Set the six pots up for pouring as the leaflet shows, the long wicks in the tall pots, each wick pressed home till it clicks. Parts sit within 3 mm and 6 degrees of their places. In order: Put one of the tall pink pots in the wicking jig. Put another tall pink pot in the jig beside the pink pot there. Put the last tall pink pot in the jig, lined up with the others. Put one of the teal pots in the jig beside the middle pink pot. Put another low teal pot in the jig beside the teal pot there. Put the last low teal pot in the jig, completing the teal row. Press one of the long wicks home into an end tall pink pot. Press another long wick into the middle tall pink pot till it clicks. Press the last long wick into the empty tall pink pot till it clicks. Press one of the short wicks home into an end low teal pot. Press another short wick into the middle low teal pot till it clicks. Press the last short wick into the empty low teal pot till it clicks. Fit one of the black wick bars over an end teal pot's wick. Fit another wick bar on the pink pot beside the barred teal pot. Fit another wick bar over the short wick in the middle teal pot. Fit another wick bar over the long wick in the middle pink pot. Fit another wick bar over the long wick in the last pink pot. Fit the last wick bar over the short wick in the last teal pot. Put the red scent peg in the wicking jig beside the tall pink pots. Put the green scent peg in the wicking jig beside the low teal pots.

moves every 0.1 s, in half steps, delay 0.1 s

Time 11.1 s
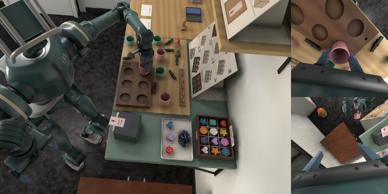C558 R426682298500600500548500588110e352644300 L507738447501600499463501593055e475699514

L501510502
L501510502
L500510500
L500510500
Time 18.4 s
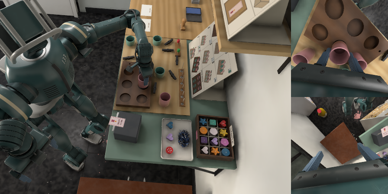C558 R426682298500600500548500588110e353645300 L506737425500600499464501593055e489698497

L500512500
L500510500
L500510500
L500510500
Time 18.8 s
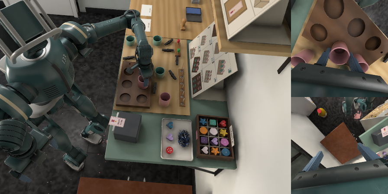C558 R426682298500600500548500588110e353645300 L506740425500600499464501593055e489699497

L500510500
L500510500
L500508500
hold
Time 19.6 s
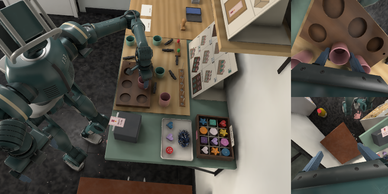C558 R426683298500600500548500588110e353645300 L506742425500600499464501593061e489700498

hold
hold
L501488502
L500472500
L508462492500500500503
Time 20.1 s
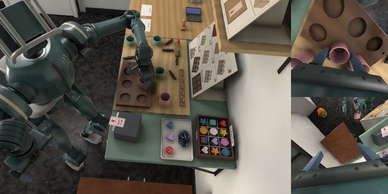C558 R426682298500600500548500588110e353645300 L506742425501600499464501593070e489700498

L521460482
L542468462
L563482444e532488434
L576492433e535490420
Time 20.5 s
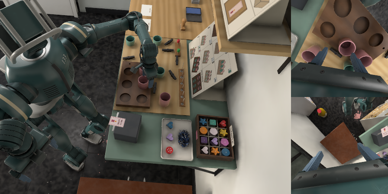C558 R426682298500600500548500588110e353645300 L511733421500600499464501593073e492697492

L579500431e529492416
L573506438
L560510448
L543514464
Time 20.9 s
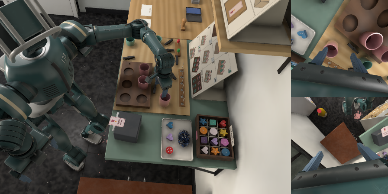C558 R426683298500600500548500588110e352644300 L529733405500600499464500593073e499695474

L525514478
L513510490
L506504498500498500500
L500502500
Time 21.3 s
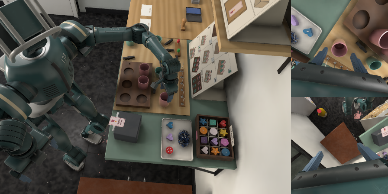C558 R426683298500600500548500588110e352644300 L534735401500600499464501593073e500696467

hold
hold
hold
L502512499
L502524499
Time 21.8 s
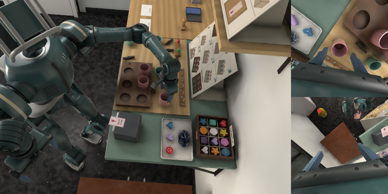C558 R426682298500600500548500588110e352644300 L534735401500600499463501593073e500696467

L500534500
L501540502
L501534502
L500520500
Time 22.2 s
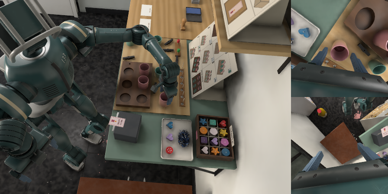C558 R426682298500600500548500588110e352644300 L535742401500600499463501593073e500699467

L500508500
hold
L500500500
L500500500500500500476
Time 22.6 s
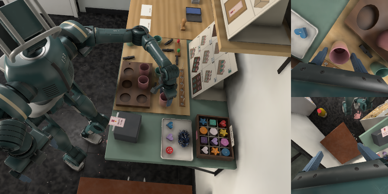C558 R426682298500600500548500588110e352644300 L535745401500600499463501593073e500700468

hold
hold
hold
hold
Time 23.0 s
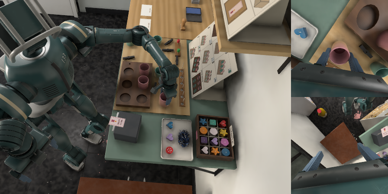C558 R426683298500600500548500588110e352644300 L535745401500600499463501593055e500700468

hold
L500498500
L497486499
L489470500
L464454502
L437448505
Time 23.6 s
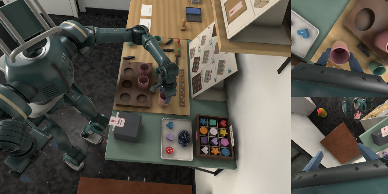C558 R426683298500600500548500588110e352644300 L533741401500600499463501593055e500699468

L415458506499502498500
L403474507
L410492508
L426506506
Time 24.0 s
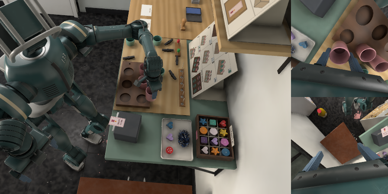C558 R426682298500600500548500588110e352644300 L514733402502600499464502593055e499697474

L451516503
L477520501
L491514499
hold
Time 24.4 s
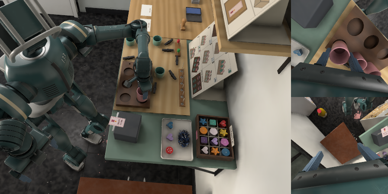C558 R426682298500600500548500588110e352644300 L505737403501600499464501593055e498698477

hold
hold
L500502500
L500506500
L500510500
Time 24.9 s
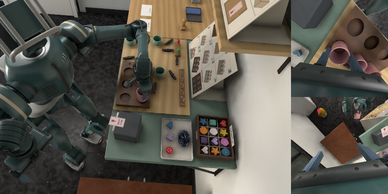C558 R426682298500600500548500588110e352644300 L505737403501600499464501593055e498699477

L500512500
L500510500
L500510500
L500510500
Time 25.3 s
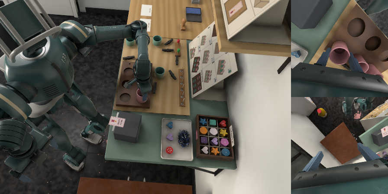C558 R426682298500600500548500588110e352644300 L505740403501600499464501593055e498700477

L500512500
L500512500
L498508501
hold
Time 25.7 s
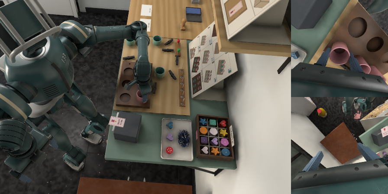C558 R426682298500600500548500588110e352644300 L505742403501600499464501593055e498701477

hold
hold
L500502500500500500515
hold
hold
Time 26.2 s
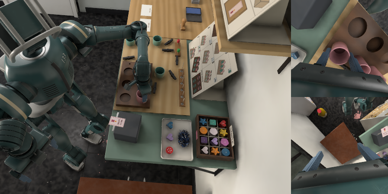C558 R426683298500600500548500588110e352644300 L505742403501600499464501593060e498701477

hold
hold
hold
L500492500
L500480500
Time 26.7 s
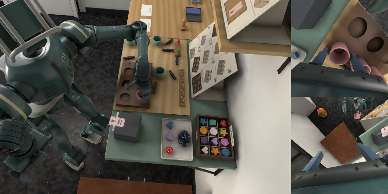C558 R426683298500600500548500588110e352644300 L505742403501600499464501593070e498701477

L503464503
L507450512e501472506
L517452530
L531464556
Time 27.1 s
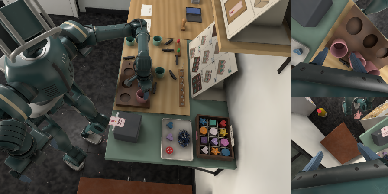C558 R426683298500600500548500588110e352644300 L506734405501600499464501593070e498697478

L544478577
L548492586
L549502588
L548508586
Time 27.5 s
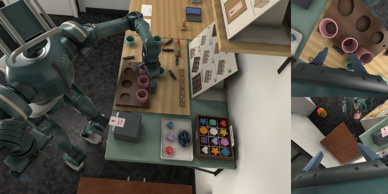C558 R426682298500600500548500588110e352644300 L514730419501600499464502593070e493696490

L547516584
L547522584
L544528577
L532534560
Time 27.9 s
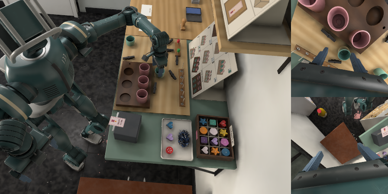C558 R426682298500600500548500588110e352644300 L525734441501600499464502593070e486697502

L522532541
L511528521
L504518509
L501508502
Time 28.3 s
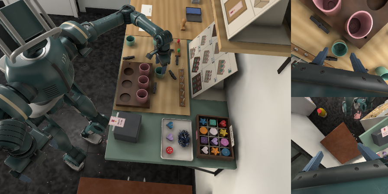C558 R426682298500600500548500588110e352644300 L530740448501600499464502593070e482699506

hold
L499500498501500502500
hold
hold
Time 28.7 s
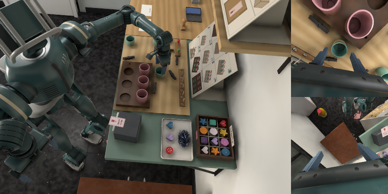C558 R426682298500600500548500588110e352644300 L530741448501600499464501593070e482699506

L502510499
L502522499
L500534500
L500540500
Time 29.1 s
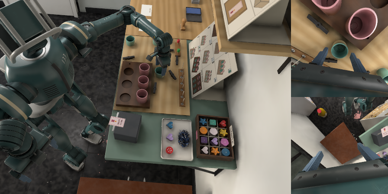C558 R426682298500600500548500588110e352644300 L530743448500600499464501593070e482699506

L500532500
L500518500
L500508500
hold
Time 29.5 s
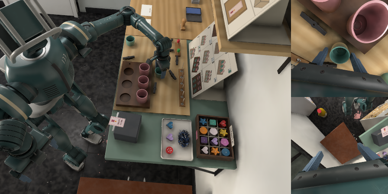C558 R426682298500600500548500588110e352644300 L530750448500600499463501593070e482701507

hold
L500500500500500500479
hold
hold
hold
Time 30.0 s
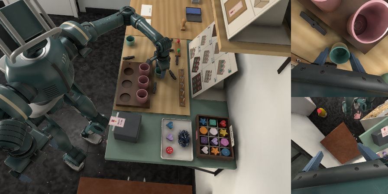C558 R426682298500600500548500588110e352644300 L530750448500600499463501593060e482701507

hold
hold
L500498500
L500486500
L500468500
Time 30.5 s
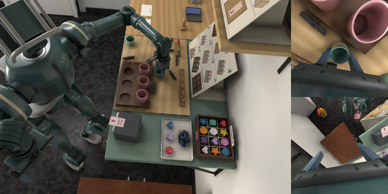C558 R426682298500600500548500588110e352644300 L530750448500600499463501593054e482701507

L497440499e504480498
L493418494
L477408486
L458414479
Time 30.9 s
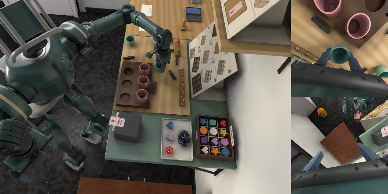C558 R426682298500600500548500588110e352644300 L529735447501600499464501593054e483698506

L437430470
L421450464500498500500
L413470459
L407490457
